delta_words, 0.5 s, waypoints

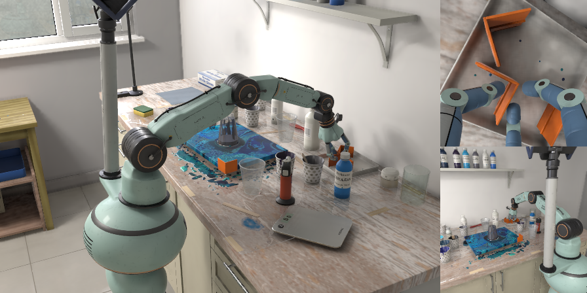R 442 836 1762, 35 93 15, 38 0 -92, 25, tips 0 -20 147, 18 10 146, -17 10 147. Base. Camera 1800, -1 41 91, 100 2 0

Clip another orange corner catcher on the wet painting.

R right 3 down 8 tipaway 0 close 1t500500500i501501500m500500500 B500500500
